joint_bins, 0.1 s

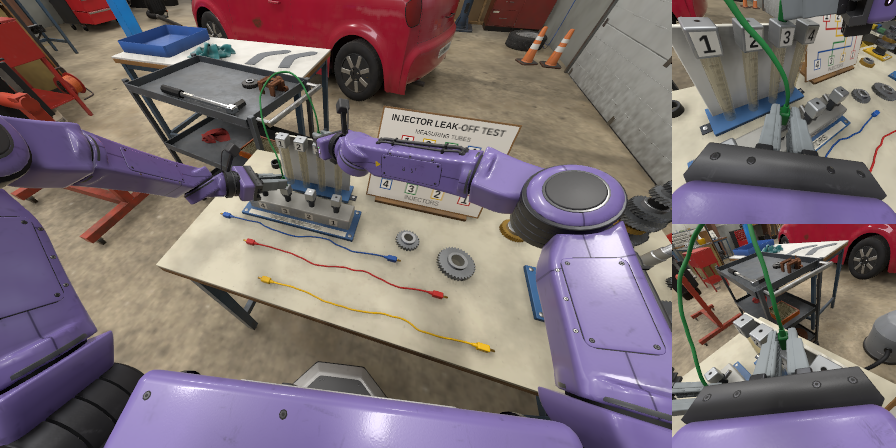R joints 106 9 68 74 28 29 76, 707 114 221, 79 53 -32, 56 -83 0, 14. L joints 139 28 -1 102 94 -51 51, 605 219 137, 58 -72 -39, -78 -63 0, 14. Torso joints 655. Base. Camera 125 8 584, 61 6 -79, 10 -99 0

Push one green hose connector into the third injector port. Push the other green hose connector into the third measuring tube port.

128 128 128 129 128 128 128 70 128 128 128 128 128 128 127 70 128 128 128 128
